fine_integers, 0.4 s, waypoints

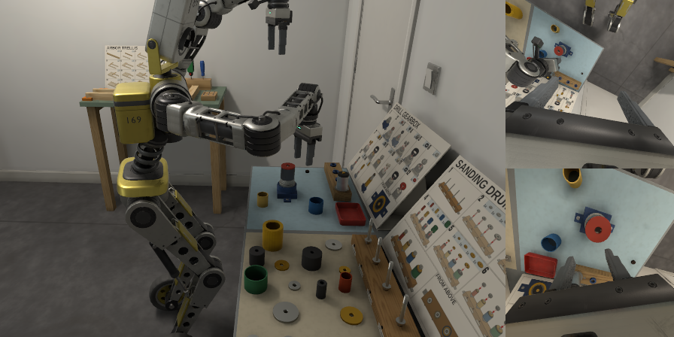R 448 -228 135, -1 0 -100, -24 97 0, 55. L 401 -47 452, 0 0 -100, 0 100 0, 110. Base. Camera 38 -1248 613, 21 88 -43, 97 -23 0
44816,-22810,13457,3846,-31118,-49,5510,40109,-4710,45235,-12,31397,-14,11000,0,0,0

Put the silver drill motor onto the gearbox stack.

56438,-26809,13121,-4005,-31179,33,5510,40120,-4701,45224,-11,31404,-17,11000,10,-2,0
